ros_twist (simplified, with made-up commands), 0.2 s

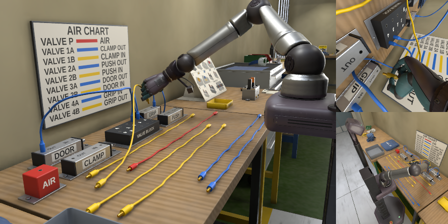R 696 -69 111, 77 -28 -56, 20 96 -20, 2, tips 17 35 106, 19 59 108, 7 45 62, -10 43 56, -22 42 51. Base. Camera 0 1032 366, 46 -86 -24, -89 -47 -2

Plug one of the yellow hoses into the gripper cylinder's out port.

twist: {linear: {x: 0.068, y: -0.012, z: -0.052}, angular: {x: 0.28, y: -0.45, z: -0.41}}
gripper: {position: 0.000}
thumb: {thumb_x: 0.000, thumb_y: 0.000, thumb_z: 0.000}
index: {index_x: 0.000, index_y: 0.000, index_z: 0.000}
middle: {middle_x: 0.000, middle_y: 0.000, middle_z: 0.000}
ring: {ring_x: 0.000, ring_y: 0.000, ring_z: 0.000}
little: {little_x: 0.000, little_y: 0.000, little_z: 0.000}
cmd_vel: {linear: {x: 0.000, y: 0.000}, angular: {z: 0.00}}
